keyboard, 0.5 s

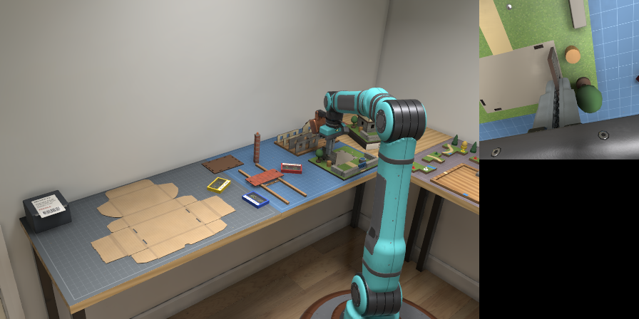R 403 881 1742, -1 100 0, -80 0 -60, 3. Base. Camera 942, 1 47 88, 100 -3 0

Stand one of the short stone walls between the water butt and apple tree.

> f7 x3
